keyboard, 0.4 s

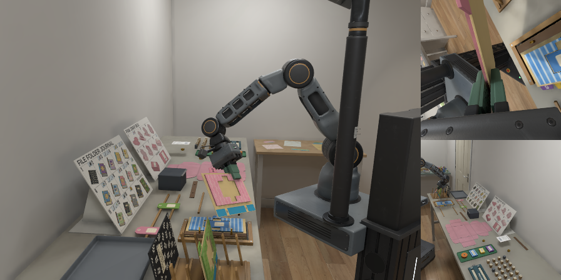R 83 366 1045, 37 76 -54, -70 60 37, 5. Base. Camera 581, 0 22 97, 100 -1 0

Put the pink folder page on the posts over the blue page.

> d5 f33 w44 k14 e20 l12 x5
